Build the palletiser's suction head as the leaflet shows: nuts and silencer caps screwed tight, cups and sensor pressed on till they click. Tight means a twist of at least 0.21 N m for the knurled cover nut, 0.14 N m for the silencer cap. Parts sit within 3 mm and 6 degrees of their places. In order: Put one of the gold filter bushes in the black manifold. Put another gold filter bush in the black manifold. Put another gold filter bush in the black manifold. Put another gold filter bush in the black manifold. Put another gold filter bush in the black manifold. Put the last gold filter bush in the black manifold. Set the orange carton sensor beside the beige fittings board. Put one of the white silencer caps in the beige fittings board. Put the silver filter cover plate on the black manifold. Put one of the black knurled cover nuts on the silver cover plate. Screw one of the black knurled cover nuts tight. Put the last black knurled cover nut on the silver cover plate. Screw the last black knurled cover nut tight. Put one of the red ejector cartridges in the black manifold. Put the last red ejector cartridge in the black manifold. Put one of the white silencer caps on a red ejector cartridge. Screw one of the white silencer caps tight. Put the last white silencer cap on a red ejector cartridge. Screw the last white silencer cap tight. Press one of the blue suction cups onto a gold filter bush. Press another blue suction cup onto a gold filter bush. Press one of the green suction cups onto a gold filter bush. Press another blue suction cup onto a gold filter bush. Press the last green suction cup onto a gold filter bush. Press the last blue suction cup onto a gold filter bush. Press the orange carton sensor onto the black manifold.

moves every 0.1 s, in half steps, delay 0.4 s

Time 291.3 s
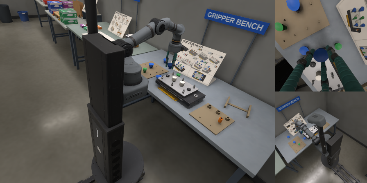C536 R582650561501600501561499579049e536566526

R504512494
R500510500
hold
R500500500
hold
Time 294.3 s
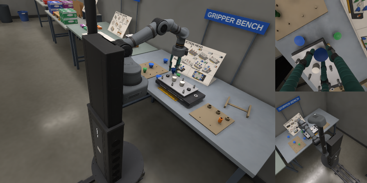C536 R587654550501600500561499579049e539564520

hold
R500496500500500502516
hold
hold
hold
hold
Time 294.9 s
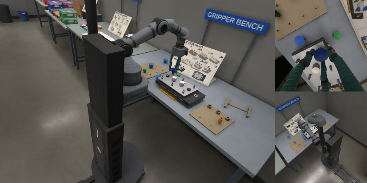C536 R587654550501600500561499579049e539564519

hold
R500492500
R500474500
R498454502
R498440504
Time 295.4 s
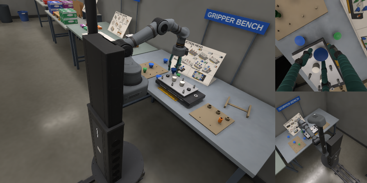C536 R587653550500600500561500579066e539564520

R499448524504498496516
R499472558512496491500e483502513
R495494586518494491500
R493510600521494489500
R496516606523494487500
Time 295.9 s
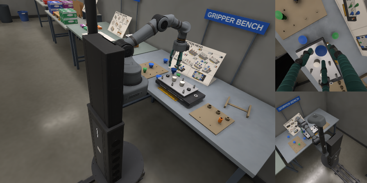C536 R587642551501600501561499580066e539559519

R496518606523494485500
R494518608523492485500
R494518606523492487500
R496516608525494487500
R496516608525494485500e482554529
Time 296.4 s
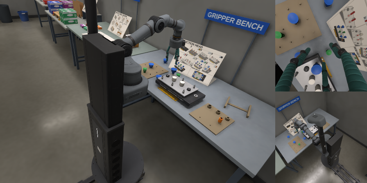C536 R586642576510598518555479581082e534562525

R494516608525492485500e484558529
R492518609525492485500
R498518606525494485500
R498516604523494487500
R497514590521494489500
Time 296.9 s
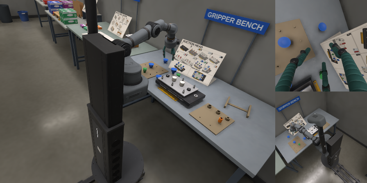C536 R584647605520590538546457578082e530573533

R500516570518496491500
R502516546512498493500
R505514526
R507510512
hold
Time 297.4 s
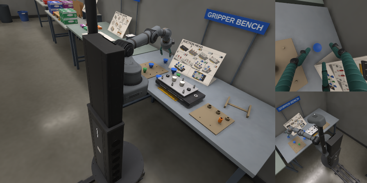C536 R583652632526579556535438570082e529587542

R500502502
hold
hold
hold
R504518502
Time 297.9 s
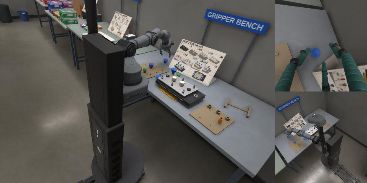C536 R584654637528576559534435568082e530592545

R506536506
R509548512
R511550517
R511544521
R511534523
R509524520
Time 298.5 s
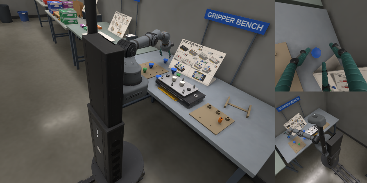C536 R585658637528576559533435568082e531595546

R507516512
R502506506
R500502504
hold
R502500500500498500471
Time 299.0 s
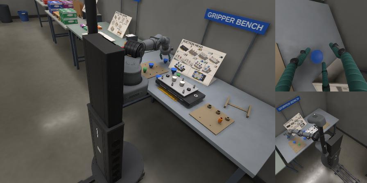C536 R588669643528576558533435568082e538603549

hold
hold
hold
hold
hold
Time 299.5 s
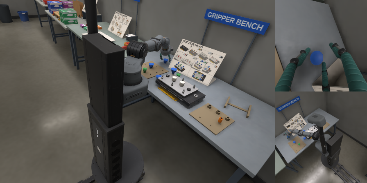C536 R588670644528576559533435568081e540604549

hold
hold
hold
hold
hold
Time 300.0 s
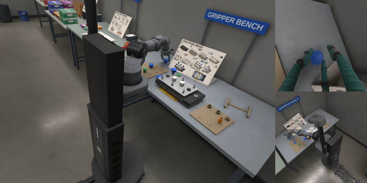C536 R588670644527576559533435569060e540604549

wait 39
R498498500
R498482498
R498462498
R498446496500502500504
R498436492500502500490
R499432488e484456495
R499434482498500500500e488460493
R504440470e487456485
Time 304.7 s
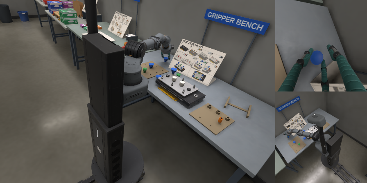C536 R588664643527576559533435568059e539601549

R510446457498500500504
R515456435
R520468417500500500490
R525482403
R529492398
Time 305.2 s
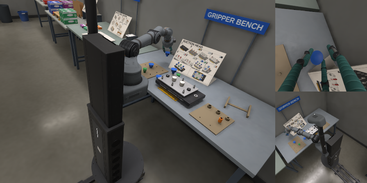C536 R588647638528576559533435568059e534589546

R531500398
R529502398496500500504
R529500398
R527498398
R529500398498502502490e505496438
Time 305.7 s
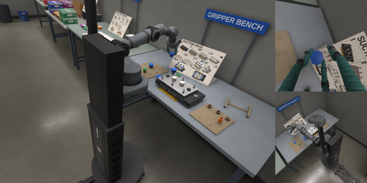C536 R594640614528575560533434567059e530580531

R529500398e509500439
R529500398
R529498398
R529500398498500500504e513476445
R527500398e521462451
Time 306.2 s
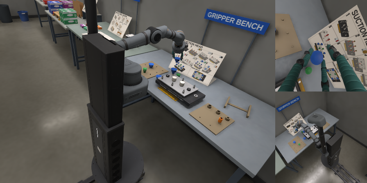C536 R601640586528576559533434568059e530577514

R527498398e523456453
R528498396500500502490e525456453
R528500396e530466454
R529498398e528478454
R527496400e528490454
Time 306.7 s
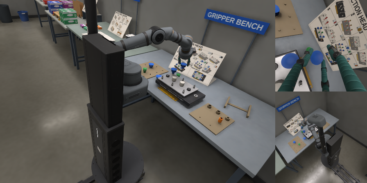C536 R609639558529576559533434568060e533571498

R527496400e525502453
R527498400
R527500406
R522506423498500500504e530496468
R515512447
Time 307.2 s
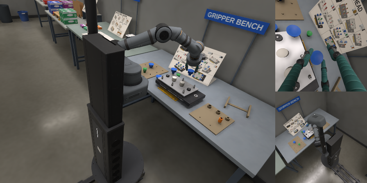C536 R616638530528575559533434568059e540564484

R507516474
R502516492500500500490
R500510498
hold
hold
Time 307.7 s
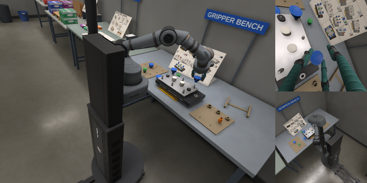C536 R622640509528576559533435568060e546564474

R500500500500500500504
hold
hold
R500500500500500500490
hold
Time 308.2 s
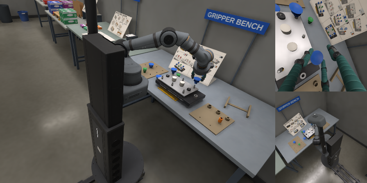C536 R622641509528576559533435568059e547565473

hold
hold
R500500500500500500504
hold
hold
R500500500500500500490
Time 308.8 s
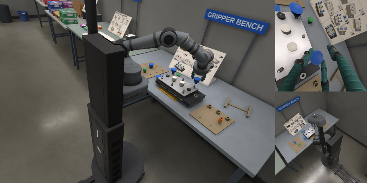C536 R622641509528576559533435568059e547566473

R500502500
R498510502
R498518502
R498520502500500500504
R498516500
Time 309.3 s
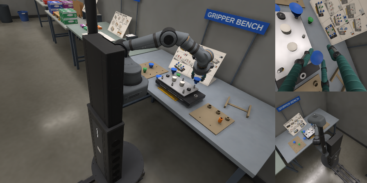C536 R622641509528576559533435568059e547566473

R500514500
R500510500500500500490
hold
hold
hold
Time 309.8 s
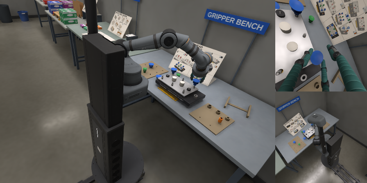C536 R622646509528576559533435568060e547568473

R500500500500500500504
hold
hold
R500506500500500500490
R500512500
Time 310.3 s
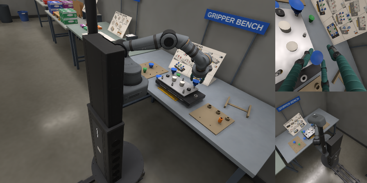C536 R622647509528576559533435568059e548568473

R500512498
R500510498
R500508498500500502504
R500508498500500502500
hold
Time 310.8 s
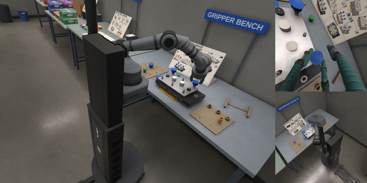C536 R622648509528576559533434568059e548569473

R500508498500500502490
hold
hold
R500502498
R500498498500500502504
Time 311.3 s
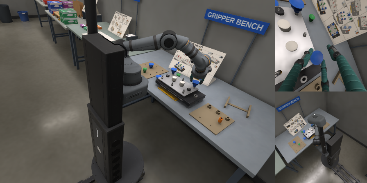C536 R622649510528575559532434568060e548570473

hold
R500496498
R500496498500500502490
hold
hold
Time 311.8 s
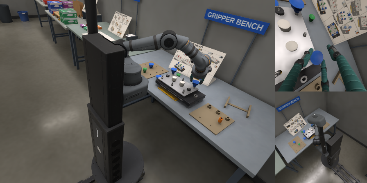C536 R622649510528576559532435568060e548569473

hold
hold
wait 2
R500496498500500502504
hold
hold
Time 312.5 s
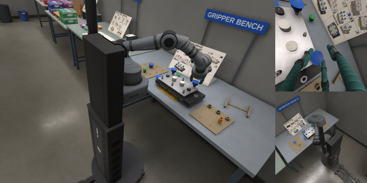C536 R622649510528576559533435569059e548569474

R500496498502500500490
hold
hold
hold
R500496498500500502504
hold
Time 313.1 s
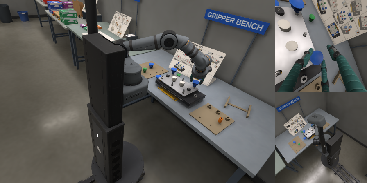C536 R622649510528576559533435569059e548569474

hold
R500496498500502500490
hold
hold
hold
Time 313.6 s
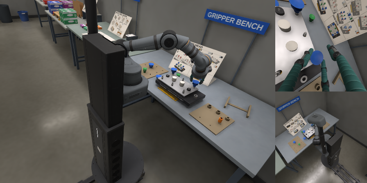C536 R622649510528576559533435569060e548569474

R500496498500500500504
hold
hold
R500496498500500500490
hold
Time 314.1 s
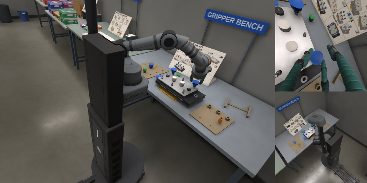C536 R622649510528576559533435568059e548569474

hold
hold
R500496498500500500504
R500496498500500500518
hold
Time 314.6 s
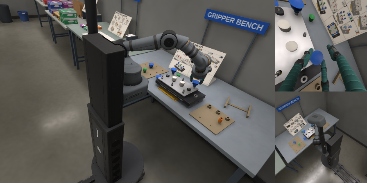C536 R622649510528576559533435568059e548569474

R498502498
hold
R498498500
R496480494
R492464492498500502481e496468500
R486456503494500504500e491458511
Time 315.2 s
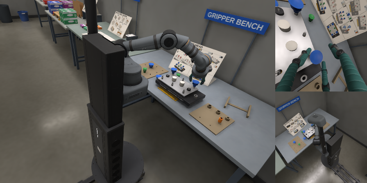C536 R622648509528576559533435568077e548569473

R483464525488500507500e488458529
R479492561480498509500
R477516587473498511500
R477524601471500514500
R477524599471500514500
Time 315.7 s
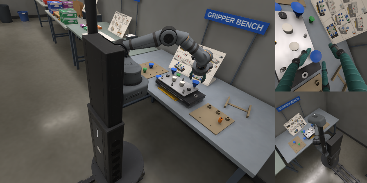C536 R620641509527577557534437569073e546563474

R477522597471500514500
R475522599471500514500e519520595
R473524600471500514500e521530595
R473524598471500512500e527536597
R477522591473498511500e531550590
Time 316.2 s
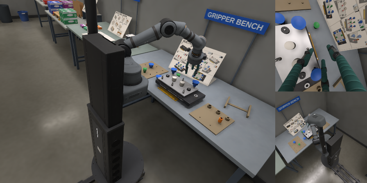C536 R614644531517591537539459582058e546558494

R478522583477498511500e534566582
R483530563484500507500e527558561
R486538543490500505500e518548539
R491544523496498502500
R498544508
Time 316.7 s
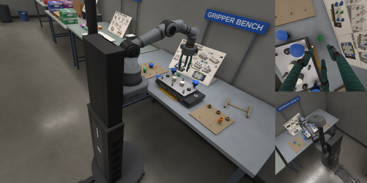C536 R608650557505599509543489590058e554567521

R500534502
R500522502
R498512502
hold
hold
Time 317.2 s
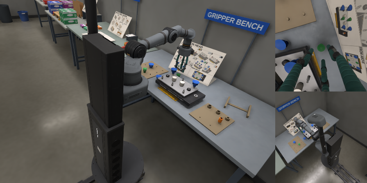C536 R605660567500600499543501590058e559580531

hold
hold
R500516502
R498534502
R500542502
R500540502
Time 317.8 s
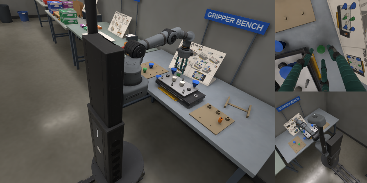C536 R605663567501600500543500590058e559582531

R500530500
R500520500
R500510500
hold
hold
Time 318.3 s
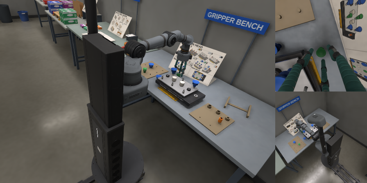C536 R605672567500600500543500590058e560587531

R500498500500500500473
hold
R500500500
hold
hold
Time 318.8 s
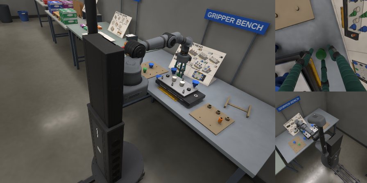C536 R605674567501600500543500590058e560588531

hold
hold
R500500500500500500493
R500498500500500500504
R500482500
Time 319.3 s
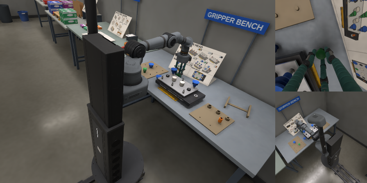C536 R605674567500600500543500590036e560588531

R500462498
R500446494
R499436488
R499434474
R500436460e489452477
R499440440e488452469
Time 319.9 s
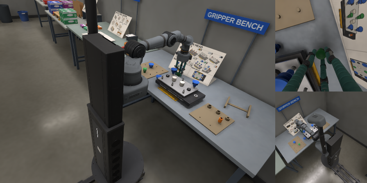C536 R605670567501600500543499590036e559585531

R498444422e482448457
R497448410
R497454404
R497462406
R497470414
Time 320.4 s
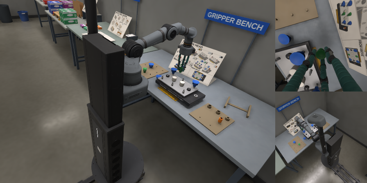C536 R605653558501600501543499590036e556572525

R499494436
R500520460
R499528484
R500522494
R500510498
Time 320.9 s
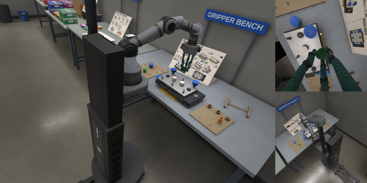C536 R604641534501600501543498590036e550558511

hold
hold
hold
hold
hold
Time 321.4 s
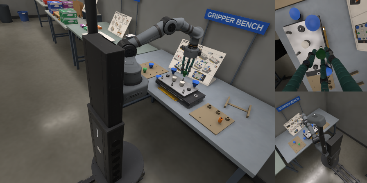C536 R604646528500600500543500590036e550559508

hold
R502510500
R502520498
R502520498
R500516498
R500514500
R500512500
hold
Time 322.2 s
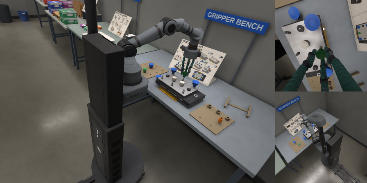C536 R604648528500600500543500590036e550560508

R500502500
hold
hold
R500506500
R500512500
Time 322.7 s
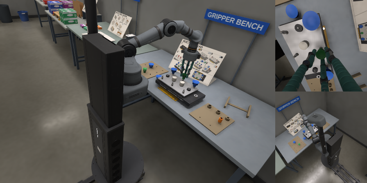C536 R604651528500600500543500590036e551562508

R500514500
R500510500
R502510500
hold
hold
R502506500
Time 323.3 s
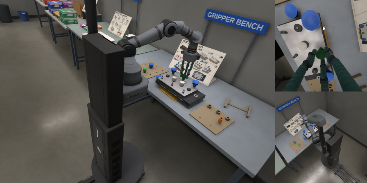C536 R604653528500600500543500590036e551563508

R502504500
R502500500
R502498500
hold
hold
R502498500500500500515
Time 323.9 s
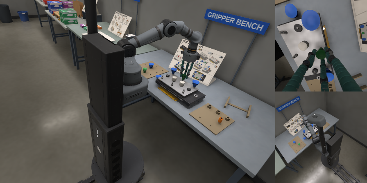C536 R604653528500600500543500590036e551563508

hold
hold
hold
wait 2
R500490500
R500472500
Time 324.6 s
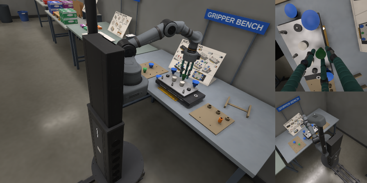C536 R604652528500600500543500590048e551562508

R496454502
R488442507e482474499
R473444515500510500521
R453458527500528500500
R436480537498544502500
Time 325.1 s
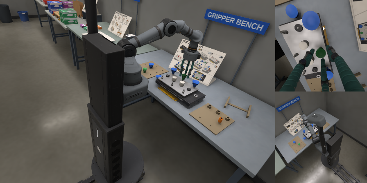C536 R604650528501600500543500590051e551561508

R422506546498552502500
R417522551500552500500
R413528551500552500500
R413528551500552500500
R415530551500552502500
